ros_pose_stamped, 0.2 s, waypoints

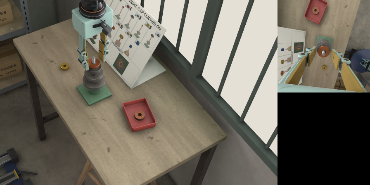R 833 -259 199, 0 0 -100, -100 -7 0, 63. Camera 309 -1225 1379, 39 49 -78, 84 -54 7
pose: {position: {x: 0.8328, y: -0.2589, z: 0.1993}, orientation: {x: 0.732, y: -0.681, z: 0.002, w: 0.001}}
gripper: {position: 0.0630}

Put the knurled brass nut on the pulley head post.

pose: {position: {x: 0.8325, y: -0.2576, z: 0.2113}, orientation: {x: 0.732, y: -0.681, z: 0.002, w: 0.001}}
